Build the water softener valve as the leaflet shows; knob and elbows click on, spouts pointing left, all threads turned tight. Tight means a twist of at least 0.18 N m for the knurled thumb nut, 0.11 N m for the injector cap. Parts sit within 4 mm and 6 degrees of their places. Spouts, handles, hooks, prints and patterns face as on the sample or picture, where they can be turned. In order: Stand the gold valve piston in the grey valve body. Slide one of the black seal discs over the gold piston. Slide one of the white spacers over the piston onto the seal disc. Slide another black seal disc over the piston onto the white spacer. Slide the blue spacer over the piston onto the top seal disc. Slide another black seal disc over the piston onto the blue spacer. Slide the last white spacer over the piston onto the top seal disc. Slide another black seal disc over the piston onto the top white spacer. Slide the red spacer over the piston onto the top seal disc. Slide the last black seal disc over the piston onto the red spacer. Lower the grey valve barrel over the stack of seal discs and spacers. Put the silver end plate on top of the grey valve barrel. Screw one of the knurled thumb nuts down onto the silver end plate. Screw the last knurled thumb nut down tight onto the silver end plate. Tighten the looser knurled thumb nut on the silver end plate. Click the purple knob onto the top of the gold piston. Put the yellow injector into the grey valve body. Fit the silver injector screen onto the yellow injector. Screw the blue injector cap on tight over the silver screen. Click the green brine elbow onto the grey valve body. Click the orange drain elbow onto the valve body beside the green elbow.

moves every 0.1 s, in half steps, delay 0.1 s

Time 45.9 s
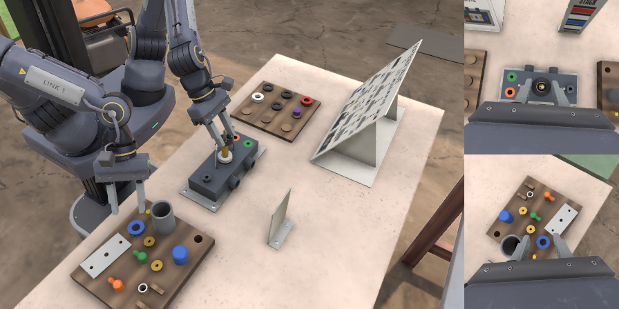C547 R443669364504587450400500491048e372580401 L499666419542587473446500416039e463580504

L499558503
L499560503
L499548503
L498536504
L498520504
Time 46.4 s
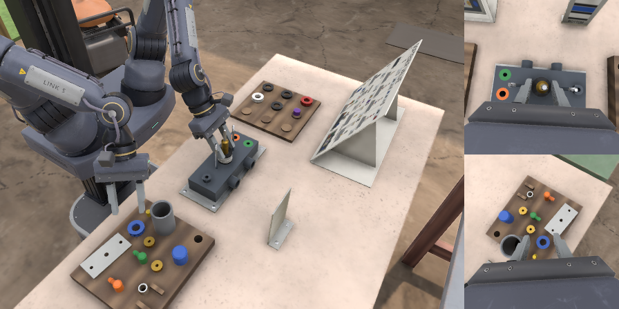C547 R443669364504587450400500491048e372580401 L499678419542586473446500416039e464582498

hold
hold
L499504503
L499500503501498502510
L499498503501498502505
hold
